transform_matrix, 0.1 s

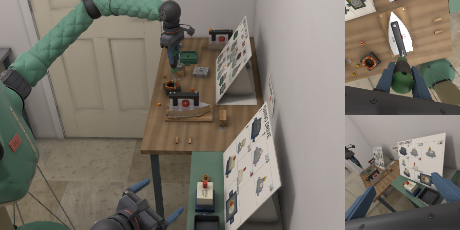R 710 -487 317, 61 76 -22, 71 -65 -27, 110. L 766 305 289, 3 -3 -100, -57 -82 0, 31. Base. Camera 756 -1247 1151, -1 80 -60, 100 -3 -5
right matrix: 0.351 0.712 0.607 0.710 -0.006 -0.647 0.762 -0.487 0.936 -0.271 -0.223 0.317; gripper: 0.110
left matrix: 0.818 -0.574 0.030 0.766 -0.573 -0.819 -0.025 0.305 0.039 0.004 -0.999 0.289; gripper: 0.031
base: 0.000 0.000 0.000

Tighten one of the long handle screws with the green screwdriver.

right matrix: 0.350 0.713 0.608 0.709 -0.005 -0.648 0.762 -0.487 0.937 -0.270 -0.223 0.317
left matrix: 0.909 -0.416 0.033 0.765 -0.415 -0.909 -0.017 0.306 0.037 0.002 -0.999 0.289; gripper: 0.022
